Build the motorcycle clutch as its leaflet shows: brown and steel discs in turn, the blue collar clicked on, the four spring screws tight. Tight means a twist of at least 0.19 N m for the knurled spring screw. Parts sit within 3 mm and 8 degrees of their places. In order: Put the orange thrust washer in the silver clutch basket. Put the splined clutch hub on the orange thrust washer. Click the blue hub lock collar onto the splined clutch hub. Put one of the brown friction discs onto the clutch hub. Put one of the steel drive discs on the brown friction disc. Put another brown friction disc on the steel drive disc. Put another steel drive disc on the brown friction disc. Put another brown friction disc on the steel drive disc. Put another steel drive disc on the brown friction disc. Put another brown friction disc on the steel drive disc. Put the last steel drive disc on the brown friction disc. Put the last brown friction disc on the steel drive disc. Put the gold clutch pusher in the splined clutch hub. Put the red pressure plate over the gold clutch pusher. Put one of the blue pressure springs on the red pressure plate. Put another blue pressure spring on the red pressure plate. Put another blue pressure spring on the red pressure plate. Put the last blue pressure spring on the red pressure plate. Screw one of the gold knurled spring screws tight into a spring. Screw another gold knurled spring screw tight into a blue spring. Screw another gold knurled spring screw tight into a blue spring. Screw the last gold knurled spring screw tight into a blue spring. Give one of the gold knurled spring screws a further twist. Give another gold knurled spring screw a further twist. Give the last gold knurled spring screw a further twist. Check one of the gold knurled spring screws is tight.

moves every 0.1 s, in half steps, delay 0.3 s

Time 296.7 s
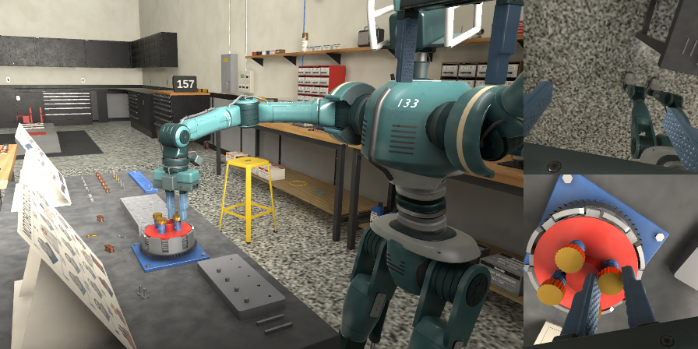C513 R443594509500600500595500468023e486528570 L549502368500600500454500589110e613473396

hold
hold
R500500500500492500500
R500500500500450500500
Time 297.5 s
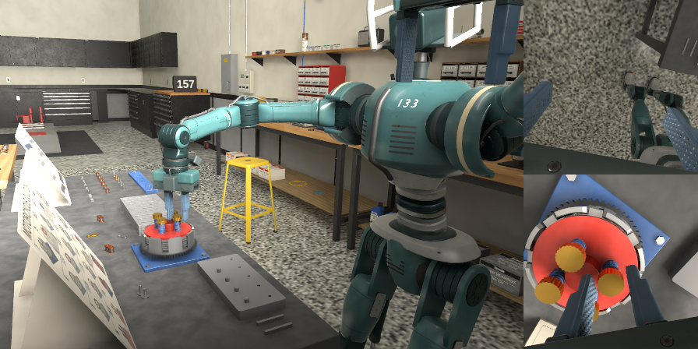C513 R443594509500600500600500493031e486529569 L549502368500600500454500589110e613473396

R500498498500378500500
R498500500500378500500e499498496
R500500500500378500500
R500500500500378500500
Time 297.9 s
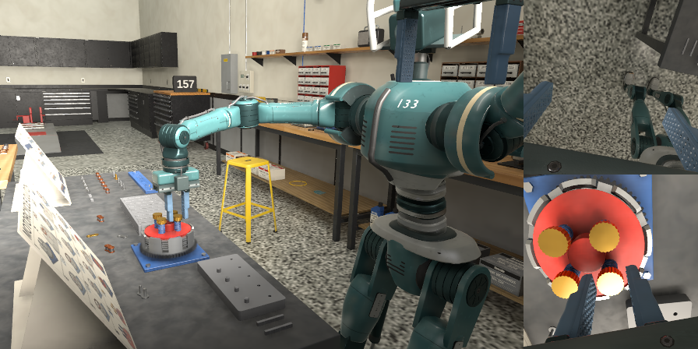C513 R443594508500600500569500573031e486529569 L549502368500600500454500589110e613473396

R500502500500376500500e500500498
R498500500500378500500
R500498500500378502500
R502500500500378500500e500498500
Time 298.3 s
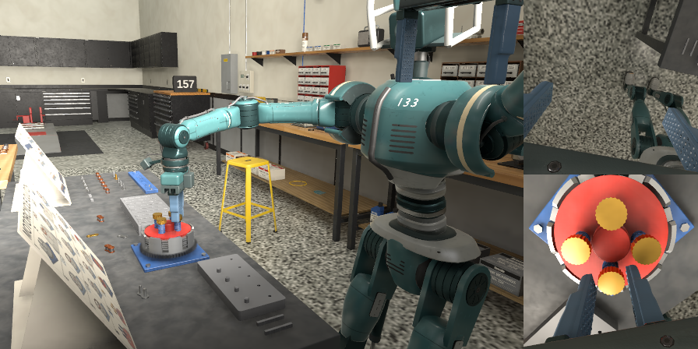C513 R443594509501600500485500599031e486529569 L549502368500600500454500589110e613473396

R500500500500378500500
R500500498500378500500
R500502500500378500500e500498500
R500500500500376500500
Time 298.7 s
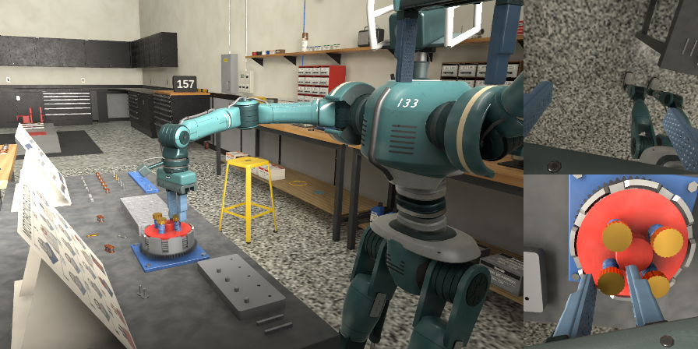C513 R443594508500600501408500540031e486529569 L549502368500600500454500589110e613473396

R500498500500378500500
R502500502500378500500
R500502500500378500500e500496502
R500500500500378500500
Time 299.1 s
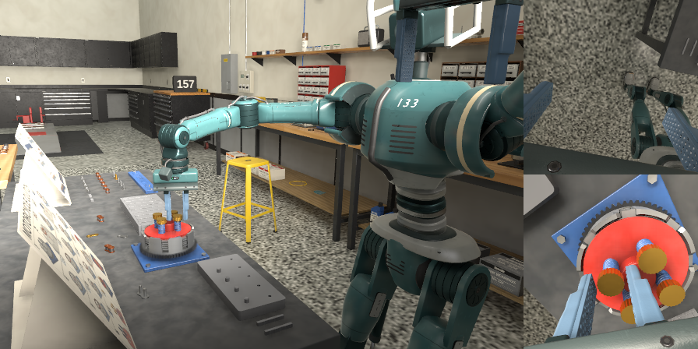C513 R443594508500600501407500464031e486529569 L549502369500600500454500589110e613473396

R500498500500378500500
R500500500500378500500
R500502500500378500500e500500500
R500502500498378500500
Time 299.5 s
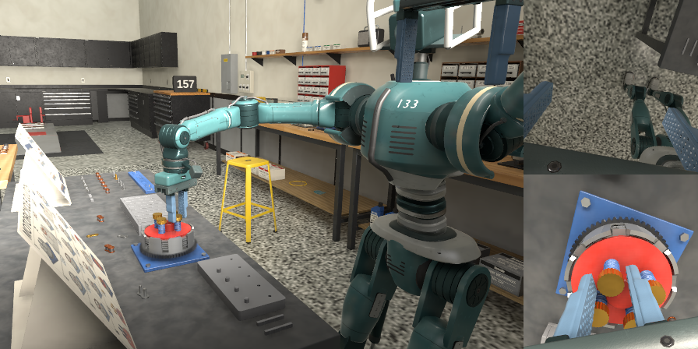C513 R443594508500600501470501405031e486529569 L549502368500600500454500589110e613473396

R500498500498386500500
R500500502500426500500e500496502
hold
hold
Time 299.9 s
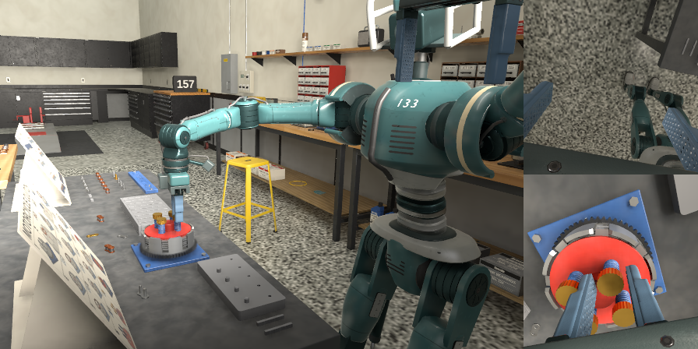C513 R443594509500600500563500422031e486530570 L549502368500600500454500589110e613473396

hold
R500500500500500500469
hold
hold
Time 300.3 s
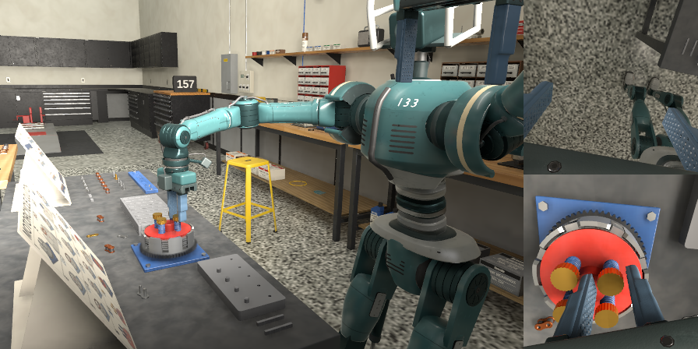C513 R443594509500600500572500431031e486529570 L549502368500600500454500589110e613473396

hold
R500500500500508500500
R500500500500550500500
R500500500500596500500
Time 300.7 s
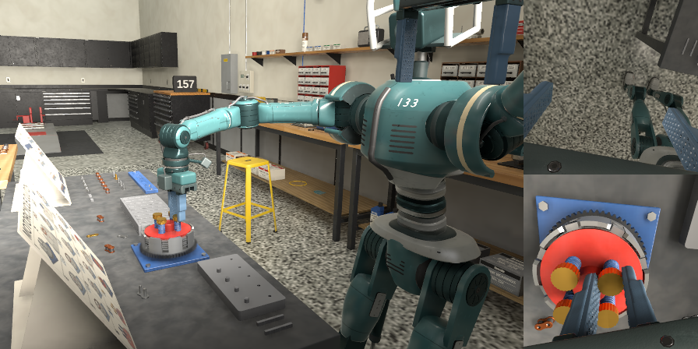C513 R443594509500600500572500431023e486529570 L549502368500600500454500589110e613473396

R500500500500618500500e500498500
R500500500500622500500
R500500498500624500500
R500500500500622500500e497498495
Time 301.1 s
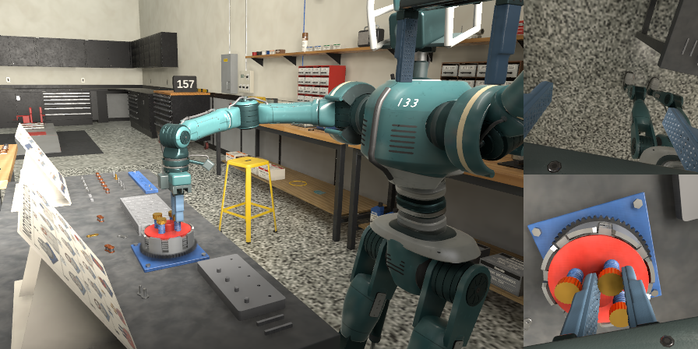C513 R443594509500600500523500403023e486529570 L549502368500600500454500589110e613473396

R500500500500622500500
R500500500500624500500
R500500500500622500500e500498498
R500500500500622500500
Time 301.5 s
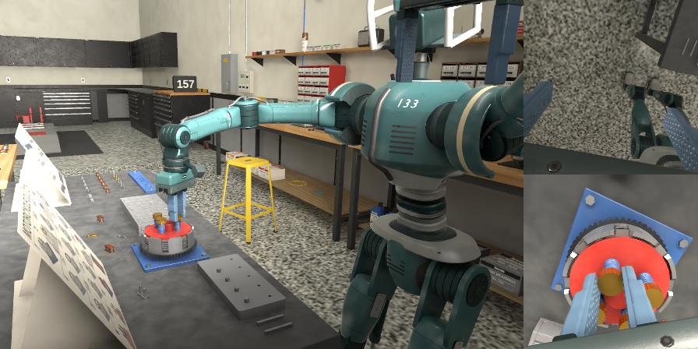C513 R443594508499600501438500421023e486529569 L549502368500600500454500589110e613474396

R500500500500622500500
R500500500500624500500e500498498
R500500500500624500500
R500500500500622500500
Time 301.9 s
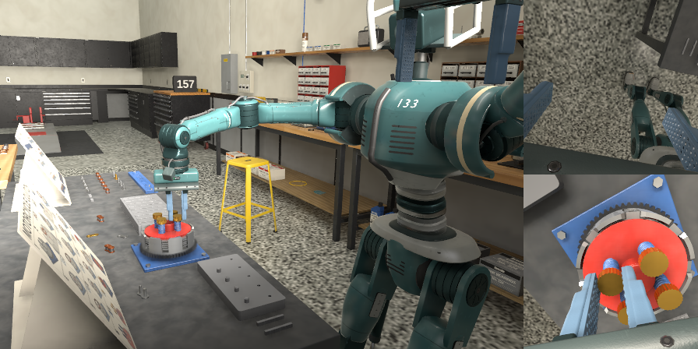C513 R443594508500600501401500511023e486529569 L548502368500600500454500589110e613473396

R500500500500622500500e500500500
R500500500500622500500
R500500500500622500500
R500500500498624500500e498498500
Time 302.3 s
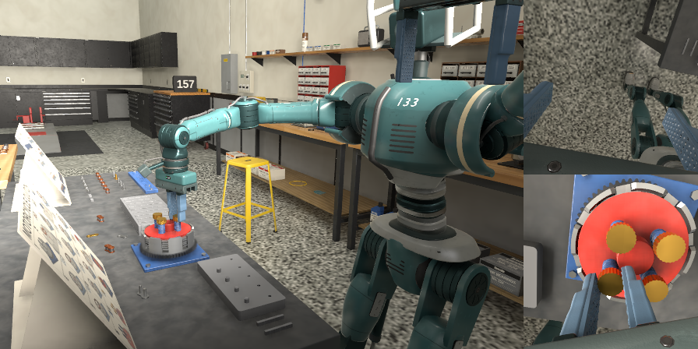C513 R443594508500600501437499578023e486529569 L549502368500600500454500589110e613473396

R500500500498624500500
R500500500500622500500
R500500500500622500500e500498500
R502500500498622500500
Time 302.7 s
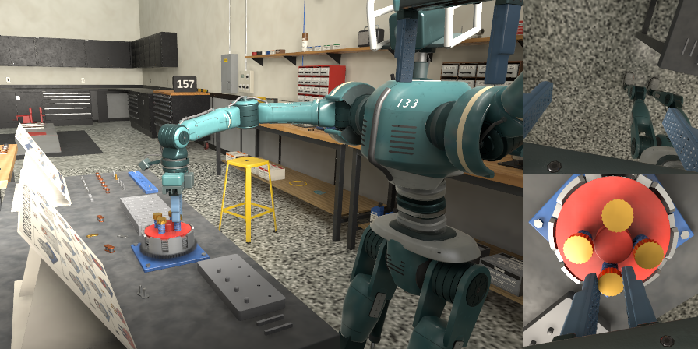C513 R443594509500600500522500598023e486529569 L549502368500600500454500589110e613474396

R502500500498622500500
R500500500500622500500e500498502
R500500500500622500500
R500500500500614500500
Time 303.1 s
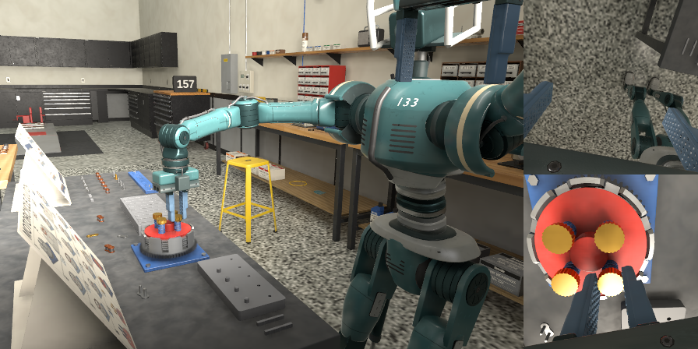C513 R443594509500600500590500544023e486529570 L548502369500600500454500589110e613473396

R500500500500574500500
R500500500500528500500
hold
hold
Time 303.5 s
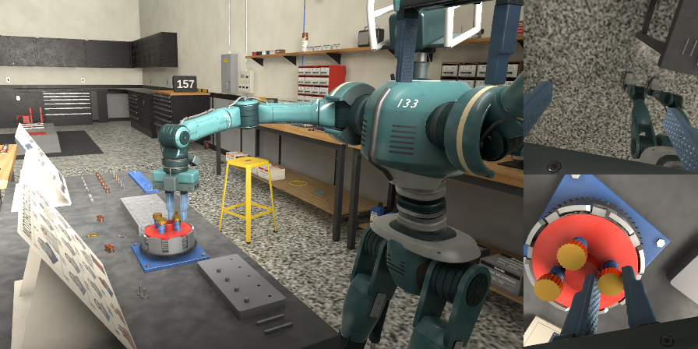C513 R443594509500600500596500470023e486529570 L549502369500600500454500589110e613473396

R500500500500500500514
R500500500500500500508
hold
hold
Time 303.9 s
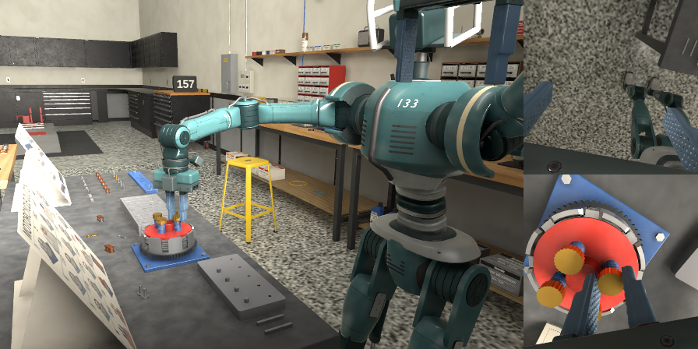C513 R443594509500600500595500468032e486529570 L549502368500600500454500589110e613473396

R500500500500490500500
R500500500500450500500e500494500
R500500500500406500500
R500500498498382500500
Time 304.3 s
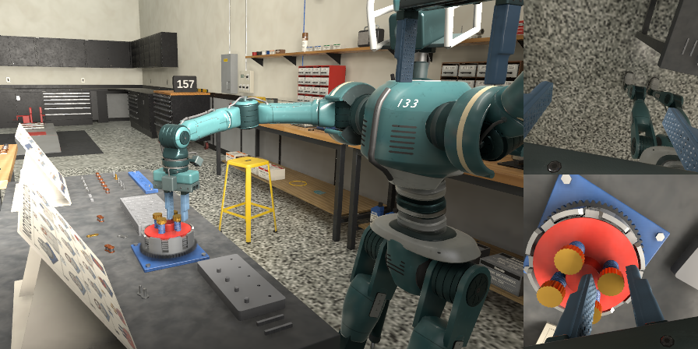C513 R443594509500600500596500471031e486529570 L549502368500600500454500589110e613473396

R500502498500378500500e500498498
R500500500500378500500
R500498500500378500500
R500500500500376500500
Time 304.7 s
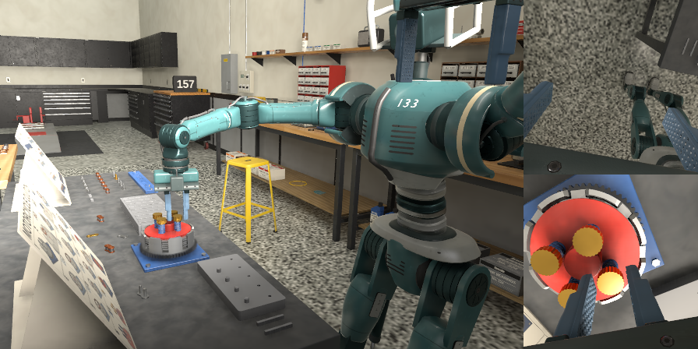C513 R443594509500600500583500555031e486529569 L549502368500600500454500589110e613473396

R500500500500376500500e500500498
R500500500500378500500
R500500500500378500500e500496498
R500502500500378500500
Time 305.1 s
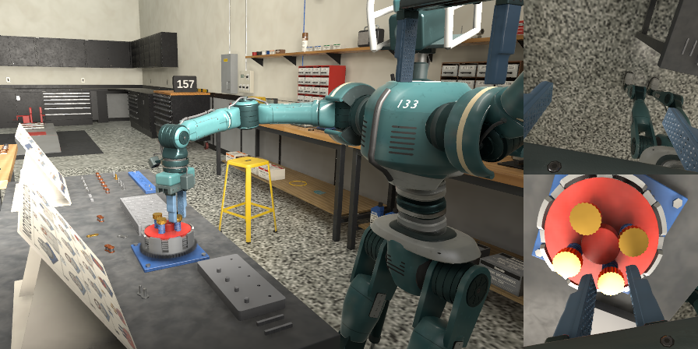C513 R443594509501600500519500598031e486529569 L548502369500600500454500589110e613473396

R500498498500378500500
R500500500500378500500e500498498
R500500500500378502500
R500500500500378502500
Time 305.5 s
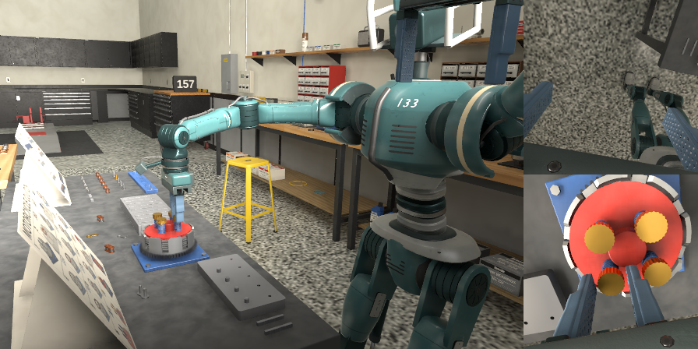C513 R443594508501600501435500576031e486529569 L549502368500600500454500589110e613473396

R502500500500378500500
R500500500500378500500e500498502
R500500500500376500500
R500500500500376500500
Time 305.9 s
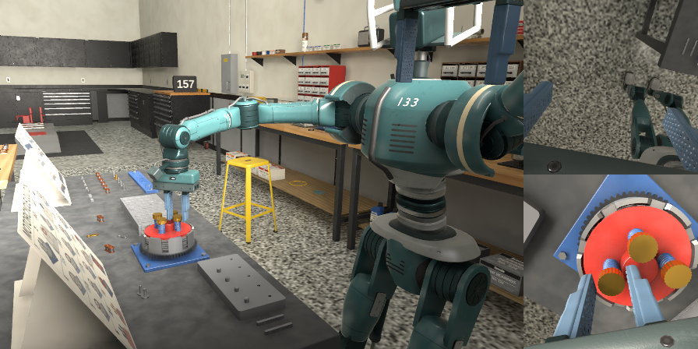C513 R443594508500600501400500497031e486529569 L549502368500600500454500589110e613473396

R500500500500378500500e500500502
R500500502500378500500
R500500500500378500500e500496502
R500500500500378500500
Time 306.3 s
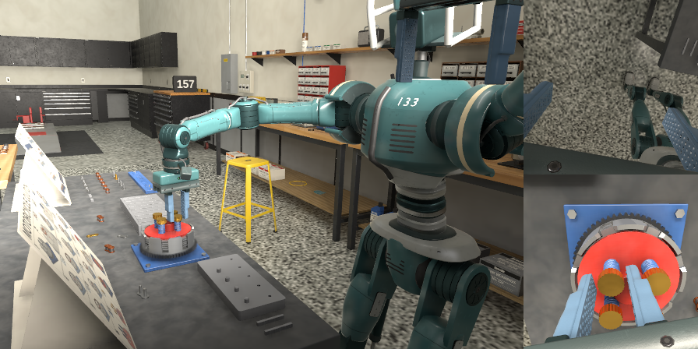C513 R443594508500600501440500420031e486529569 L549502368500600500454500589110e613473396

R500500500500378500500
R500500502500376500500e500500502
R500500500500384500500
R500500500500428500500
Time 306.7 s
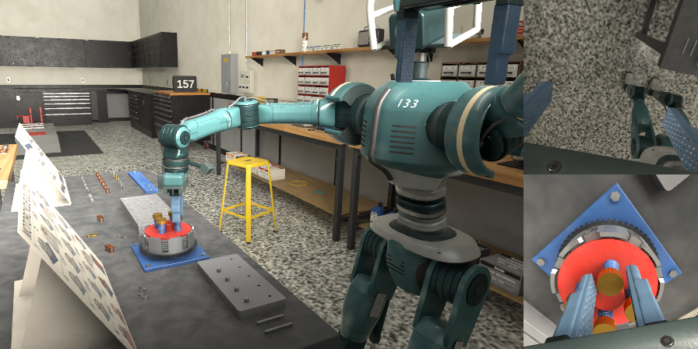C513 R443594509500600500536500407031e486529570 L549502368500600500454500589110e613473396

R500502500500474500500
hold
hold
R500500500500500500469
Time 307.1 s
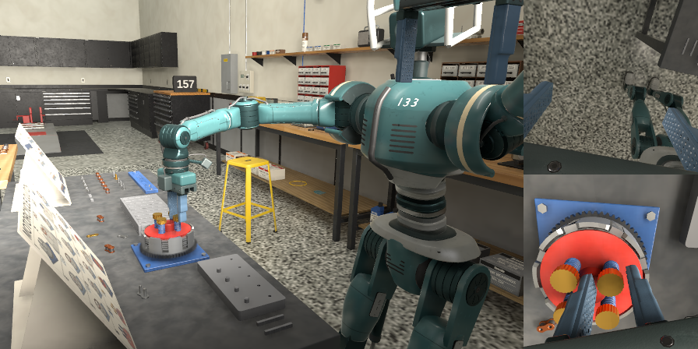C513 R443594509500600500572500431031e486529570 L549502368500600500454500589110e613473396

hold
hold
hold
R500500500500508500500
R500500500500550500500
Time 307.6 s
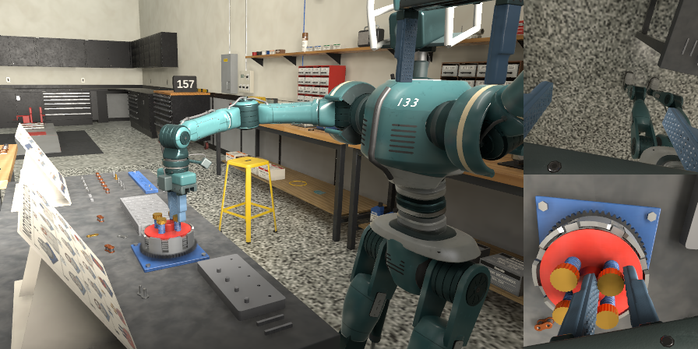C513 R443594509500600500572500431024e486529570 L549502368500600500454500589110e613473396

R500500500500596500500e500496500
R500500500500618500500
R500500500500622500500
R500500500500622500500e500498500
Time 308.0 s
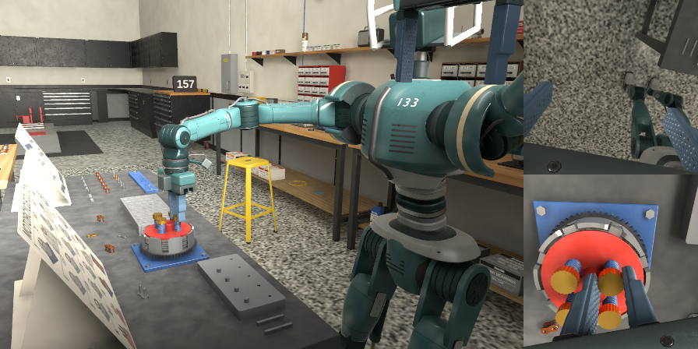C513 R443594509500600500544500410023e486529570 L549502368500600500454500589110e613473396

R500500500500622500500
R500500500500622500500
R500500500500622500500e500494500
R500500500500622500500
